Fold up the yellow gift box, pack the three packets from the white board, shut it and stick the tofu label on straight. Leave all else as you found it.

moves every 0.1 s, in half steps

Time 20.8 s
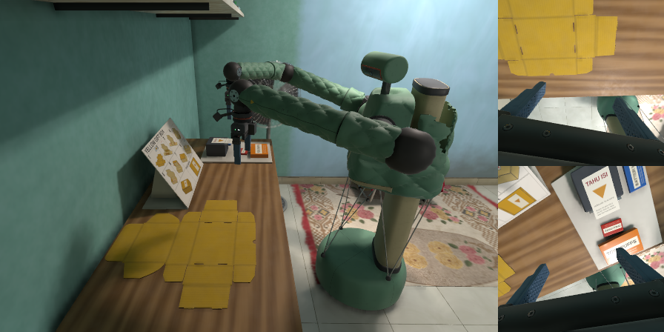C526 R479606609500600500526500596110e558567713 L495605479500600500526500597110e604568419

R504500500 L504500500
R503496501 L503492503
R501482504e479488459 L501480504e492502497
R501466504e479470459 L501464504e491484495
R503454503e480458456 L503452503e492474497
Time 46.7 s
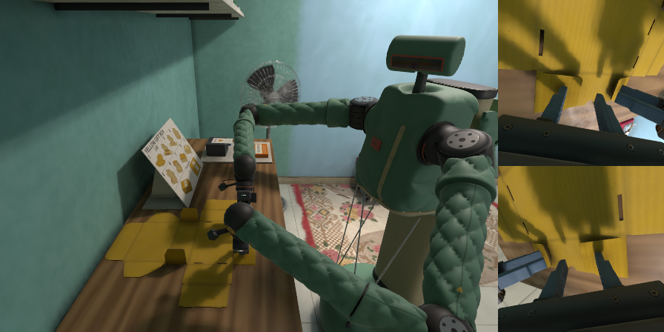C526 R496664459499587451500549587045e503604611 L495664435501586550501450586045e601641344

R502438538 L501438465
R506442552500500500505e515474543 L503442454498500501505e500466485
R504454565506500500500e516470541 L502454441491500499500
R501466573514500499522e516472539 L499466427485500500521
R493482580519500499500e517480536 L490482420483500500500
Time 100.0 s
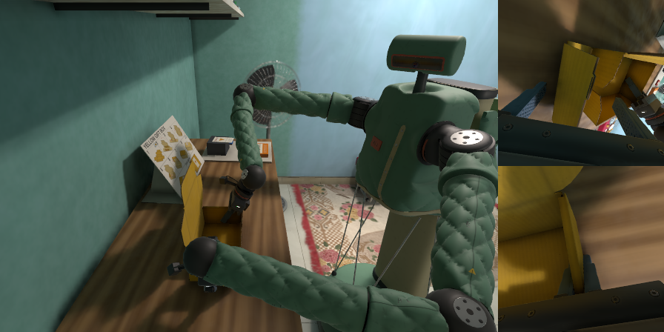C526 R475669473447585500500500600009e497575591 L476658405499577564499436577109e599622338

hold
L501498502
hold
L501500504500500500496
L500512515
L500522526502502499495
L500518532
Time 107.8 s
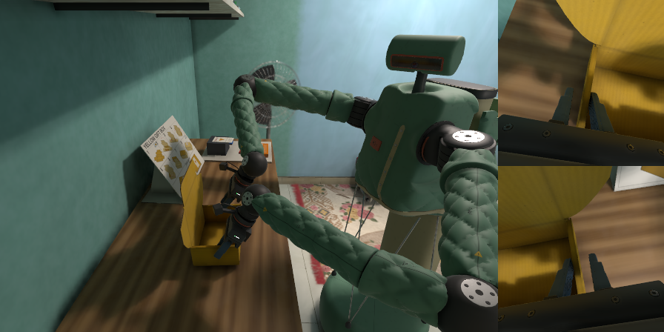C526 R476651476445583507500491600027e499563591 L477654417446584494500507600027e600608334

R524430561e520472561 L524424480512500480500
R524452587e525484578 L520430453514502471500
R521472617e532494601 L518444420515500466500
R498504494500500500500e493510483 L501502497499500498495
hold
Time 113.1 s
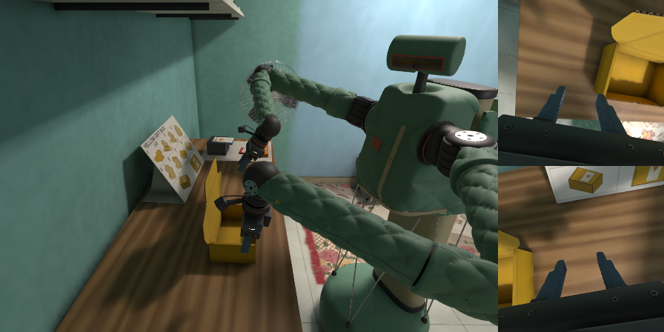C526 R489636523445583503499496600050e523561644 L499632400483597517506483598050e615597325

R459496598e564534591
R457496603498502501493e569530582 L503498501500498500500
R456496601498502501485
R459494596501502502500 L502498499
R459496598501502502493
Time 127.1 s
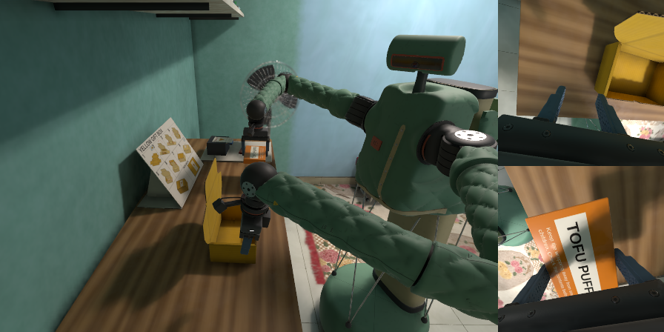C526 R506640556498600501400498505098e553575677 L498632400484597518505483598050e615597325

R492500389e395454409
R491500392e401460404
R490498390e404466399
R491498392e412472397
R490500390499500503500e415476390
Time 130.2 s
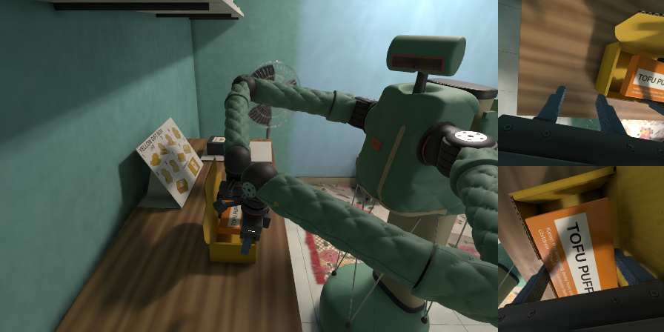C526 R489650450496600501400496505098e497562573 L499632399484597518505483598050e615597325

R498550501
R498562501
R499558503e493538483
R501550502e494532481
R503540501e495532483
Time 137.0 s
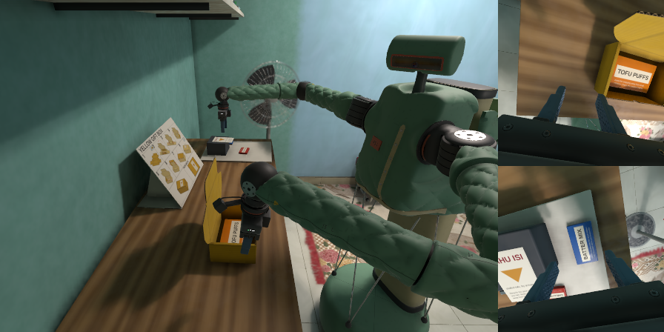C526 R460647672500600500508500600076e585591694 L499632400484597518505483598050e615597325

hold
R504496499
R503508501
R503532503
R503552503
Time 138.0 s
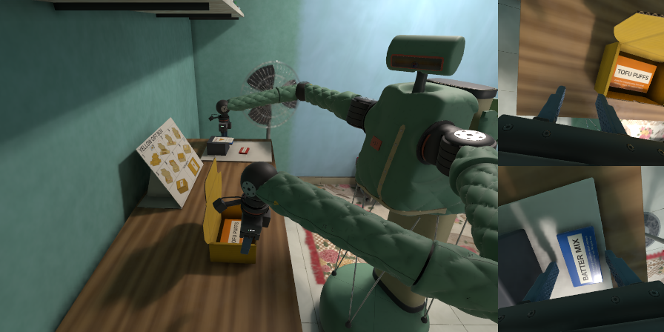C526 R460668673501600500508500600076e584591693 L499632400484597518505483598050e615597325

R502514499500500500474
R502504499
hold
hold
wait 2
R504450499500500500494
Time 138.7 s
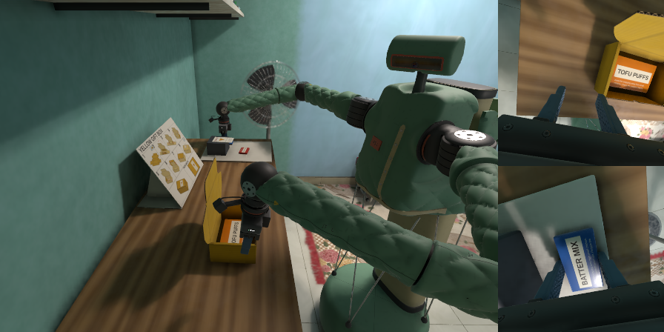C526 R460669673501600500508500600054e583591693 L499632400484597518505483598050e615597325

R503402497
R507384484
R510394466
R516410442
R522434420
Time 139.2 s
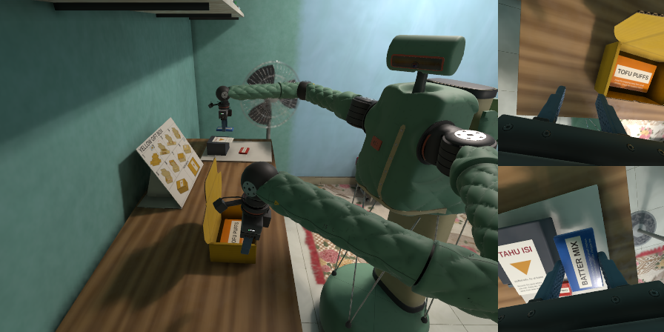C526 R462644666500600500507500600054e586590694 L499632400484597518505483598050e615597325

R526460403
R527480395500500500500
R529492389
R530498391
R529500389
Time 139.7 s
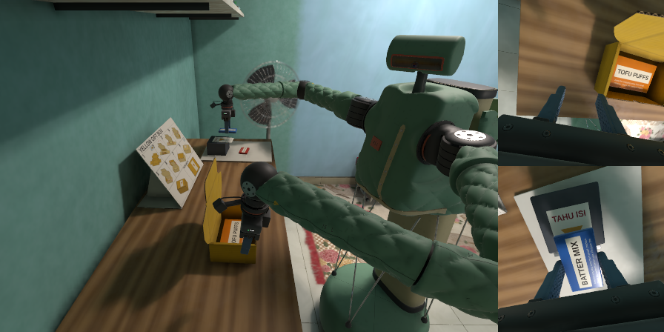C526 R469639638500600501508499600054e583589693 L498632400484597518505483598050e615597325

R529500389
R530498391
R530498391e453486480 Le490504502
R530500391500498500500e449484475
R529498389e444482473
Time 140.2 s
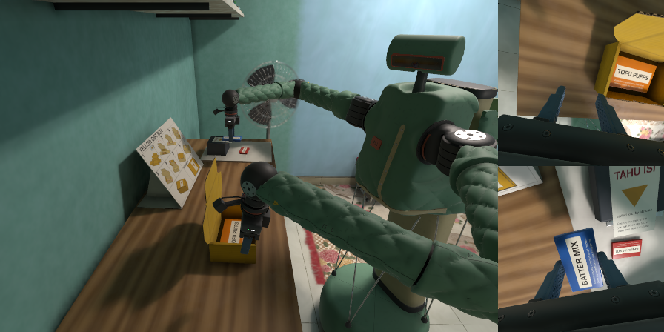C526 R476639609500600501507499600054e574587689 L498632400484597518505483598050e615597325

R530500391e438482469
R528498392e435480466
R530500391e431480461
R529498394e432478460
R530498391
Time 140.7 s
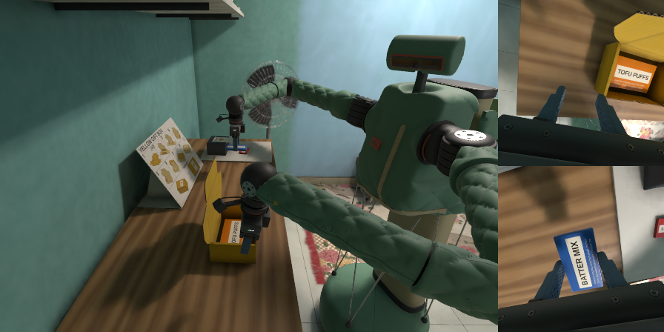C526 R484640579500600501507499600054e558582681 L498632400484597518505483598050e615597325

R530498391
R530498391
R529498394497498499500
R530498391e420478429
R529500394e419478422
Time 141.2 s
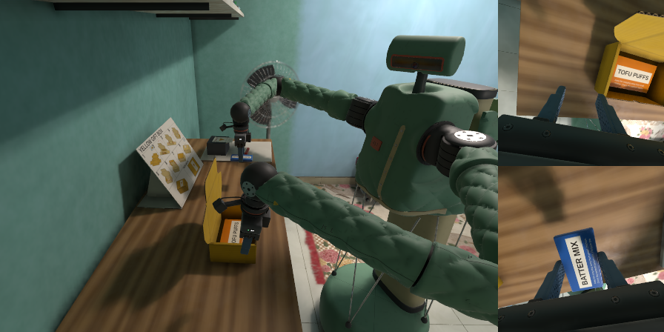C526 R492641549501600500506500600054e539577666 L498632400484597518505483598050e615597325

R530498391e419482416
R529500394e425484414
R524500393e426486407
R520498393e428486400
R515500393500498500500e430488394
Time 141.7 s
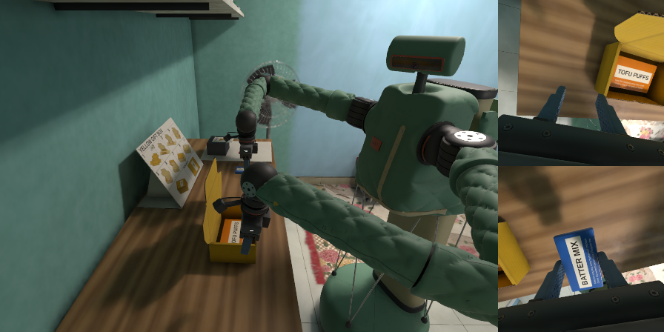C526 R498641519501600500506499600054e520571642 L498632399484597518505483598050e615597325

R511502392e434496395
R503502389e438498387
R496502392e446498392
R490502394e452504390
R486502394e457504388
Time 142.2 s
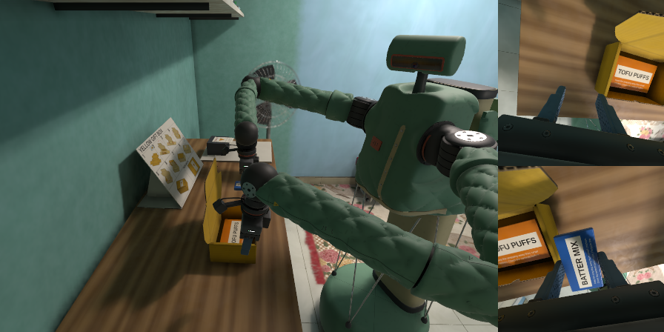C526 R498643489501600501505499600054e505569613 L499633399484597518505483598050e615597325

R483502393e463506386
R482502395e469510390
R481504393e473510384
R482506395
R482508395
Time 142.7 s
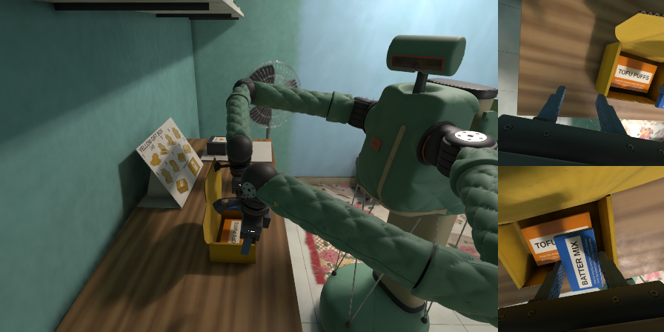C526 R493645458501600501505499600054e497569583 L499632399484597518505483598050e615597325

R482512400
R482518423e493522412
R486520449e497518439
R492510480
R499500496
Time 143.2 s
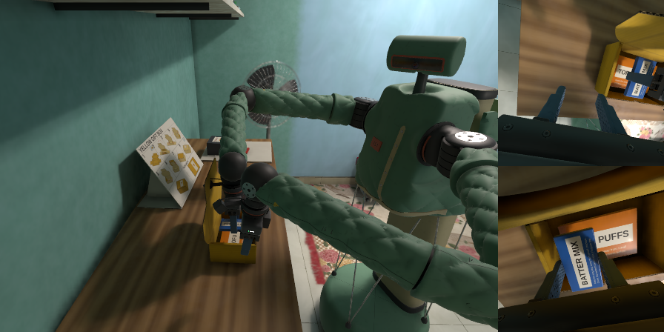C526 R489650439501600501505499600054e496573564 L499633399484597518505483598050e615597325

hold
hold
hold
hold
R500498504
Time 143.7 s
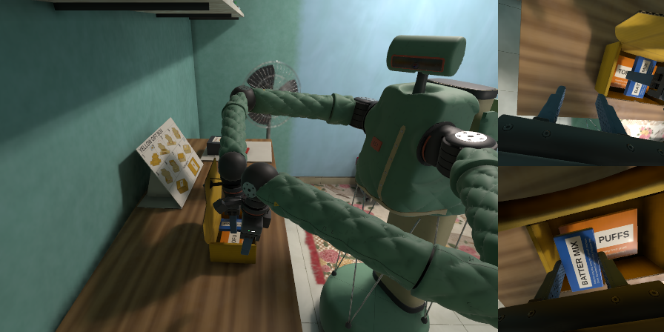C526 R489650439501600500505499600054e496572564 L499632399484597518505483598050e615597325

R499498507
hold
R501496504
hold
hold
R499530503
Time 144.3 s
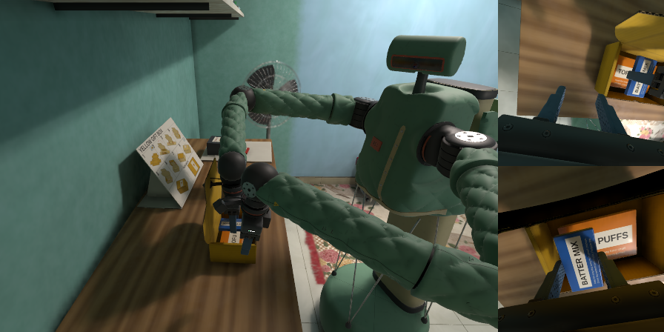C526 R489650440501600500505499600054e496573565 L499632399484597518505483598050e615597325

R497562503
R499564503
R501548502e498532484
R501532504
R503516503498500501511
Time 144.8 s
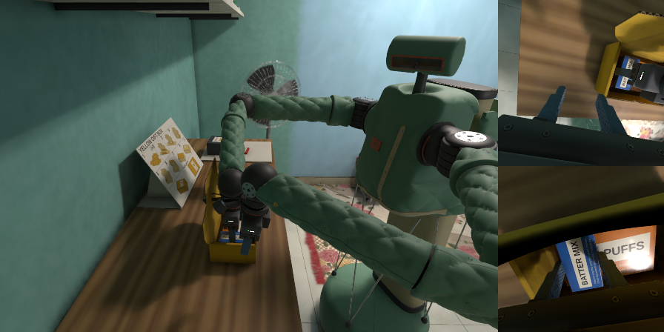C526 R488664440501600501505499600054e495580563 L499633399484597518505483598050e615597325

R503506501
hold
hold
hold
hold
R503450503
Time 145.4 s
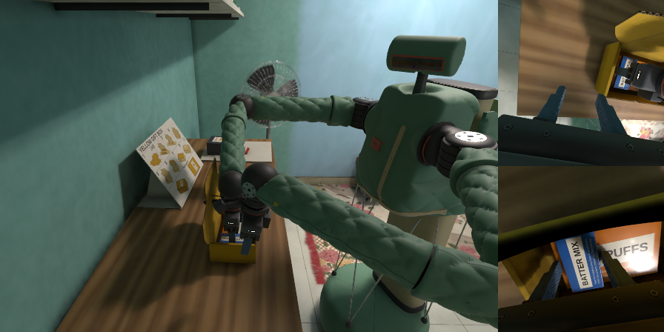C526 R488666440501600500505500600065e495581563 L499632399484597518505483598050e615597325

R504404505e503460497
R509392518e504450511
R516410539
R519436570
R519466596
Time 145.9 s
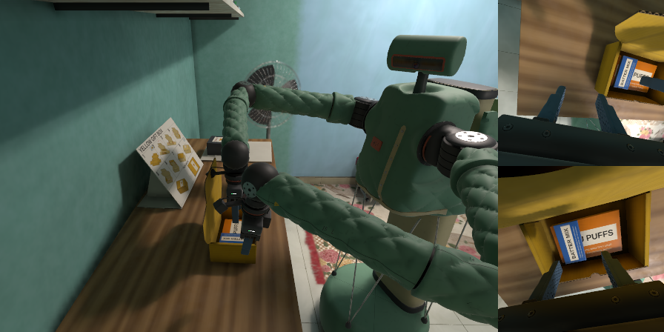C526 R491642449500600500505500600065e496569574 L499632399483597518505483598050e615597325

R521486606502498499500e510496591
R523490611502494499500e515496591
R523492611500486500500e519504596
R523494611500480500500e523512601
R520496610502476499500e527512599
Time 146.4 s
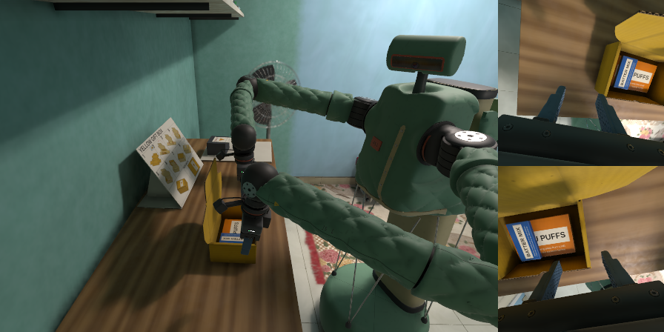C526 R496640478500600500496500600065e502567603 L499632399483597518505483598050e615597325

R518496611502474499500e531512595
R517496612502474499500e537512599
R513496613501476497500e543514597
R508496611499476498500e548518599
R506496612500476500503e553520595
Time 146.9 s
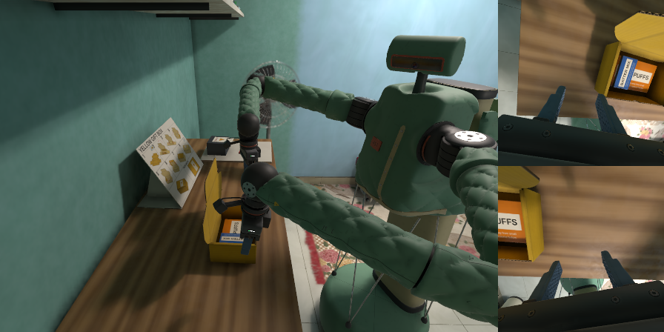C526 R500639508500600500472500596065e514570633 L499632399484597518505483598050e615597325

R501496611502476499500e557518594
R498496613502474499500e562522591
R495496612502474499500e565522588
R494498610500476500500e567522577
R492496609500476500500e570522573
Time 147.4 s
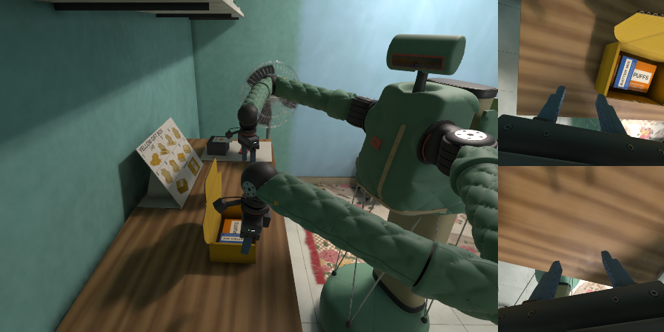C526 R499639539500600500450500586065e534575660 L499632400484597518505483598050e615597325

R494496610503476501504e573522570
R494496610503476501500e575520565
R494496610502476499500e576524562
R495494605500476500500e572524551
R494496608500476500500e572524546
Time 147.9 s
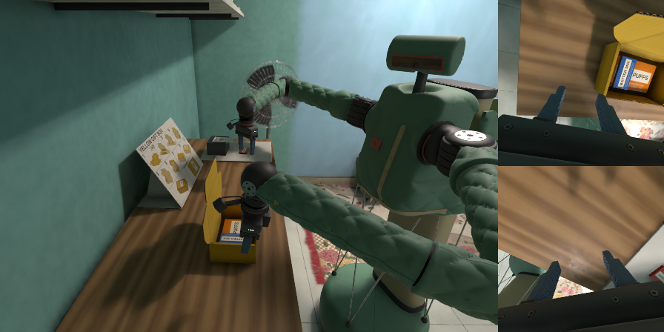C526 R496638570500600500431500572069e558582680 L499632400483597518505483598050e615597325

R494498608502476499500e570524541
R494496608503476501500e569522537
R495494605501476502500e567520533
R494496608500476500500e566518530
R494496608502476499500e559518524
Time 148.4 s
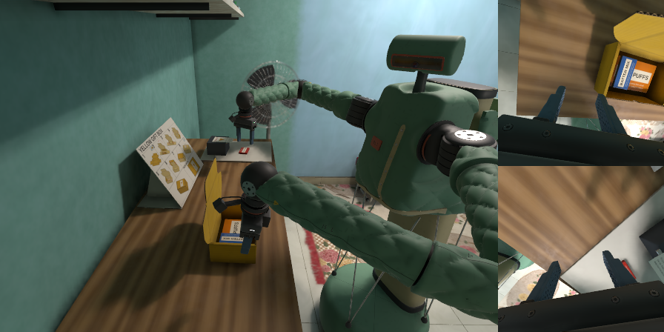C526 R494638600500600500416500554069e581588692 L499632400484597518505483598050e615597325

R495496607503476501500e558518520
R495496605501476502500e551516514
R493500606500476500500e546516512
R493510606502476499500e544514513
R495522597503476501500e535512507
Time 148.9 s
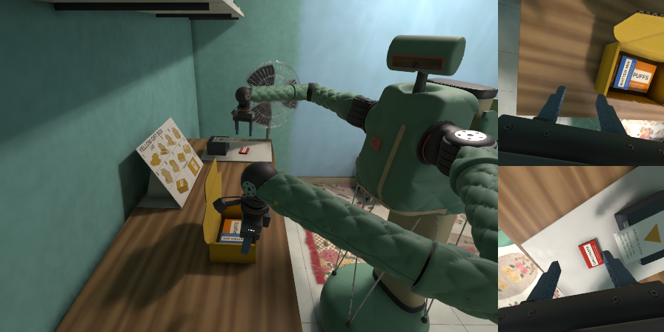C526 R492639630500600500406500533069e598594698 L499632400484597518505483598050e615598325

R498536565501476502500
R500540526501478502500
R503526507502486499500
R502506499
R501496497
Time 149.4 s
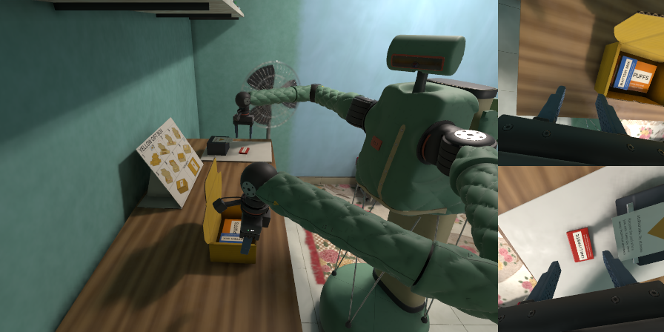C526 R491648639500600500402500518069e603595699 L498632400484597518505483598050e615598325

R502496499501500502500
hold
R502500499
R502522499
R501546502
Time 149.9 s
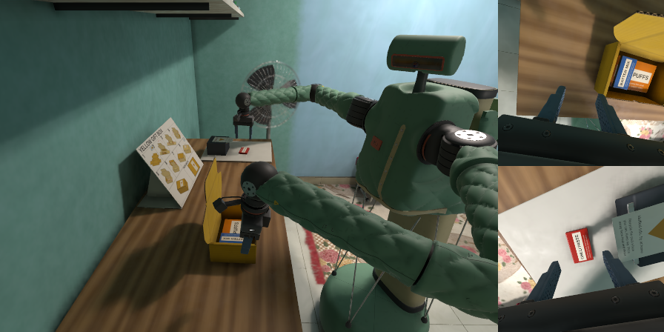C526 R491650639500600501402500518069e603595699 L499632400484597518505483598050e615597325

R501558504
R503560501
R503552501500498500500e486502497
R503546501
R502532499
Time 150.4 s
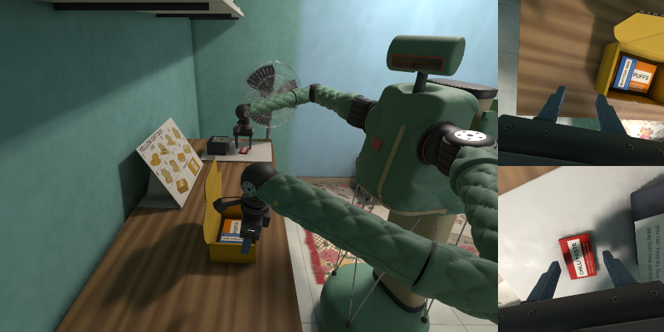C526 R491666640500600501401500517069e602595698 L499632400484597518505483598050e615598325

R504520499500500500476
R502510499
R502502499
hold
hold
R501498497500500500495
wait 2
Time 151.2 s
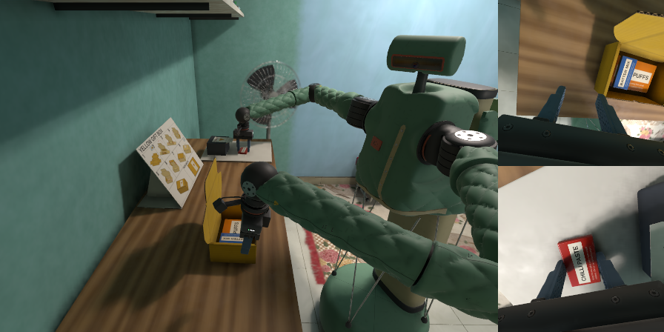C526 R491669640500600501401500517049e601595698 L499632400484597518505483598050e615598325

R504454499500500500504
R503408497
R503392486e490502497
R506396472500502500500
R507410448500508500500
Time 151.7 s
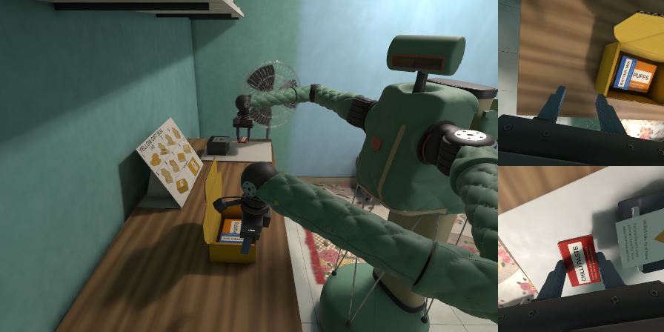C526 R491649637500600500402500518049e602595698 L499632400484597518505483598050e615597325

R508430423500516500500
R508456406500524500500
R509478399500526500500
R510490395500528500500
R512498394500528500500
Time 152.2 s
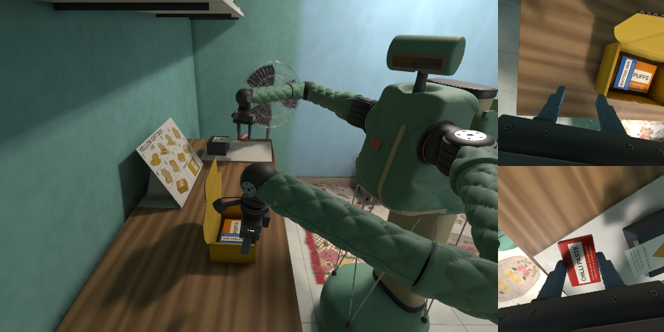C526 R493639612500600501408499539049e588591695 L498632400484597518505483598050e615597325

R512500394498528501500
R511498392498530501500
R510498397499528498500
R512500394500528500500e411474456
R511500392498530501500e409472450
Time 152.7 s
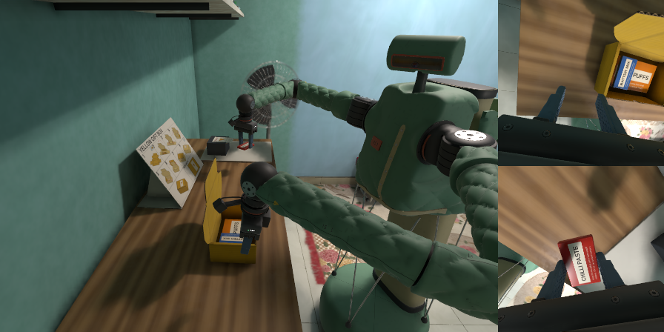C526 R495640583500600501422499562049e568585686 L498632400484597518505483598050e615597325

R511498392498530501500e410470448
R510500395498528501500
R512498394500528500500
R512498396500528500500
R512498394498530501500e411476423
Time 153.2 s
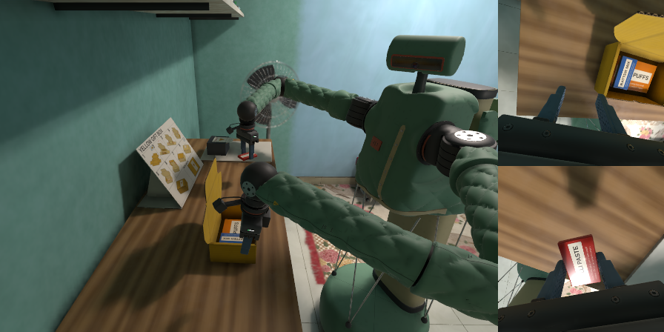C526 R498640554500600501442499582049e545579671 L498632400484597518505483598050e615597325

R512500394498530501500
R511500392500528500500
R510500395500528500500
R507500394498528501500e421484400
R503500395498528501500e427480398
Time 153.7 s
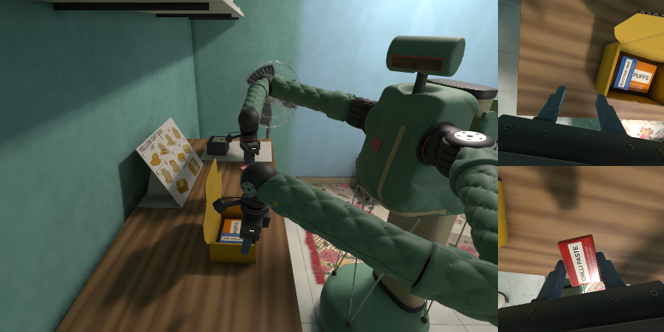C526 R500641525500600501467499594049e523573648 L498632400484597518505483598050e615598325

R501500394498530501500
R495502396498530501500
R492504398498528501500
R486504400500528500500e448494392
R483504397500528500500
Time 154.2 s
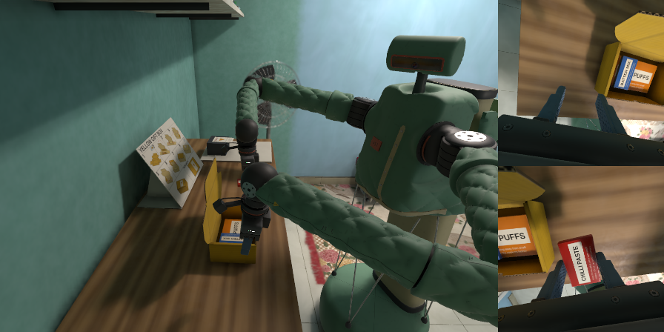C526 R498643496501600501494499600049e507570620 L499632399484597518505483598050e615597325

R481506398498520501500
R479508399498512501500
R476510402e468510392
R476514406e474512396
R480518428e481518415
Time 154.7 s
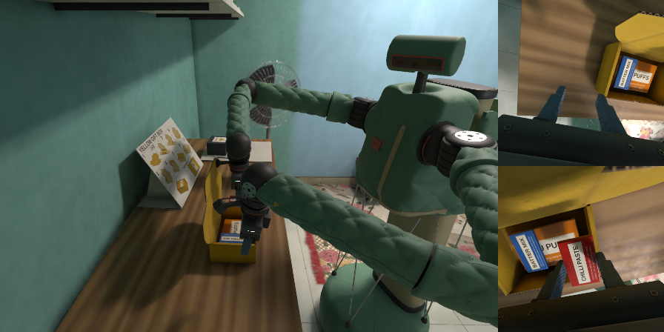C526 R492646467501600501505499600049e498570592 L499632399484597518505483598050e615597325

R486520449
R493512477
hold
hold
hold
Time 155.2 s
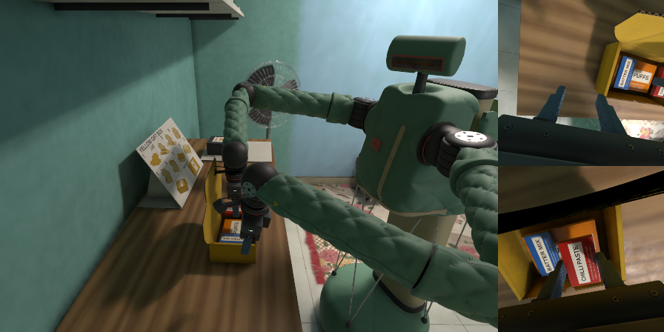C526 R490649460501600500505500600049e497572585 L499632399484597518505483598050e615597325

R498530501
R494564502
R497566503
R499546503e496526484
R501528502
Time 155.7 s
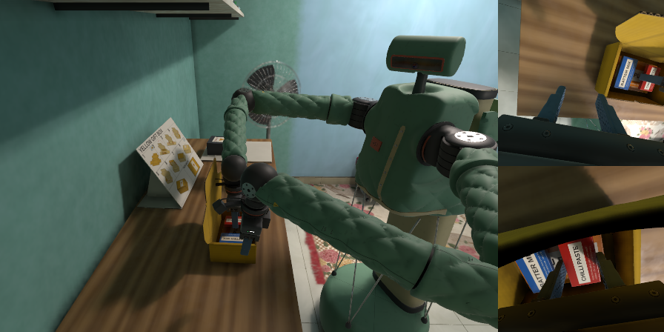C526 R489662460501600501505499600049e496579583 L498633399484597518505483598050e615597325

R503518501498500501511
hold
R501500504
hold
hold
hold
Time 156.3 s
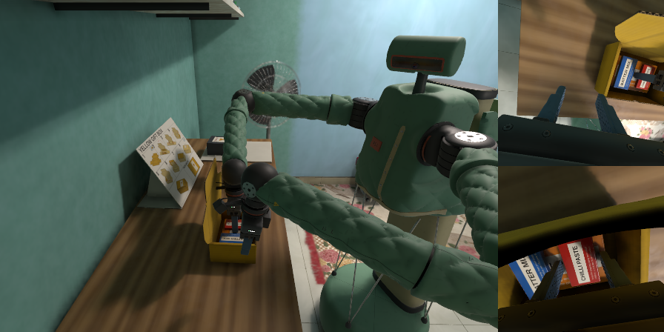C526 R489665460501600500505500600060e496580583 L499632399484597518505483598050e615597325

R505478502 L496488510502516506500
R509458501 L488480518504532509500
R510450503 L486478519506534509500
R509450505500498500500 L484476519506536510500
R507452508500496500500 L483478517504536511500e477506511
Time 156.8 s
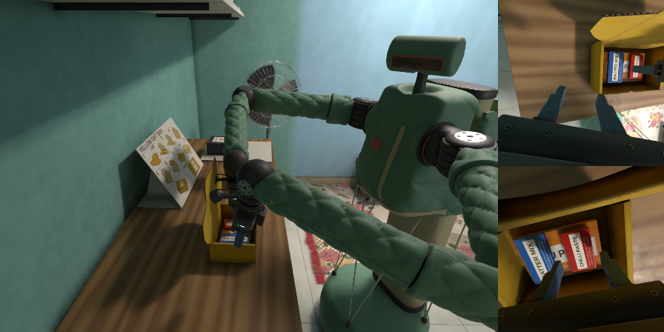C526 R490656461501600500504500600060e496576585 L495629403482595526531480593050e613599326

R508454510500492500500 L483478517504534511500e475504512
R506454515499480503500 L481478516506534510500e473506513
R506454519497470503500 L479480517506536510500
R505454524497466503500e506486519 L477480513506536510500
R505458528497464503497e506490526 L477482511504536511500
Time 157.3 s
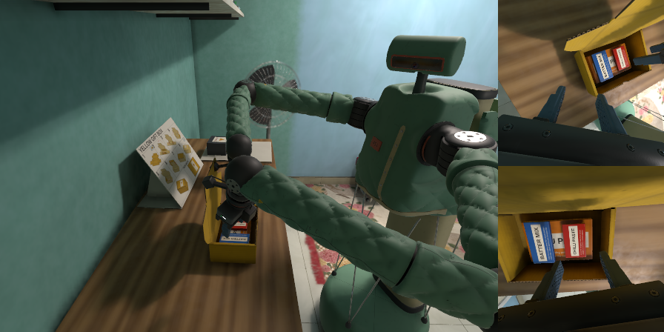C526 R492644464499600498484501599060e498570591 L489624406484592537562480576050e608599329

R503460529497462503500e507494527 L476486510504534511500
R502462532497462503500e507496529 L473488509506534510500
R503464533496464501500e508498531 L473490502506534510500
R503464533496466501500 L473490502506534510500
R500468537497466503500 L472494500504534511500
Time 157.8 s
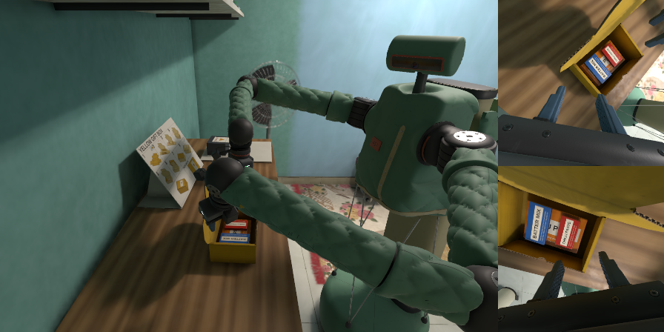C526 R492634473497600494450504587057e501567602 L482621407489588546585484550050e601602332

R500468539497464503496 L472496500504536511500
R498468538497464503500 L473496496504536511500
R495468536497464503500 L473496496506534510500
R491470536497464503500 L472500494506534510500e454510531
R486470536497464503497 L473500496504534511500e456504530
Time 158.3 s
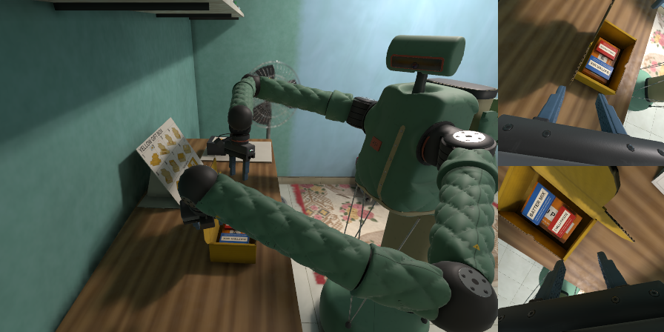C526 R490626482496599490423504564053e505567614 L473621406497584554598492517050e592605338

R481470533497464503500 L474498493504534511500
R475472529497464503500e508502520 L476500494504532509500
R468474523497464503500 L486500497502520506500
R466478518497466503500
R463484510497464503500
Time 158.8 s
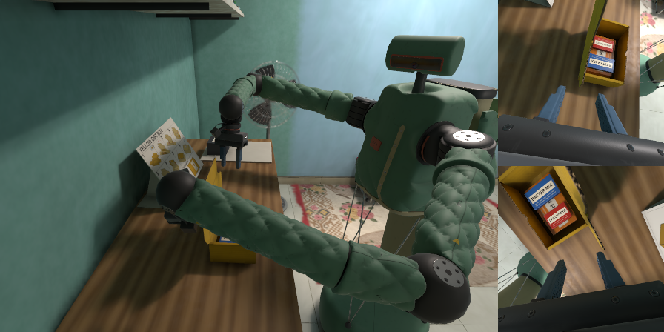C526 R482619489498599486406503534050e508567621 L468622404504583556600498495050e586605343

R458486504497464503500 L502496499
R455490501497464503500
R460492501497466503500
R477494501499480503500
hold
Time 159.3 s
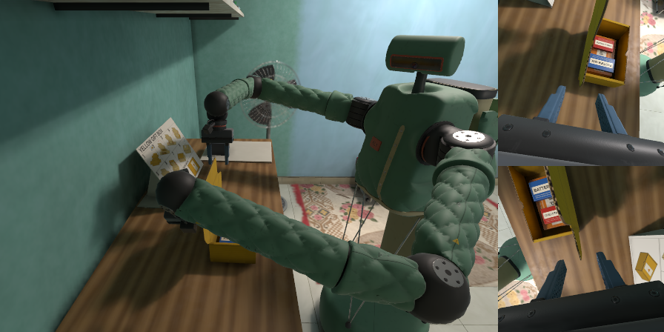C526 R471617490500599483400501505050e508570621 L468622404504583556600498495050e586605343

hold
R503496501500500500500
hold
hold
hold
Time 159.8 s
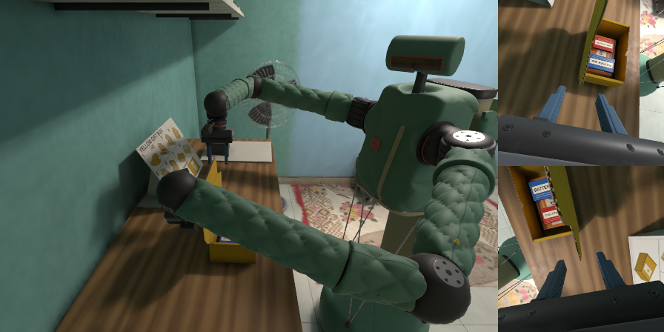C526 R471617490500599483400501505050e507570621 L468622404504583556600498495050e586605343

hold
R504496500 L503496503
hold
hold
R502498499
hold
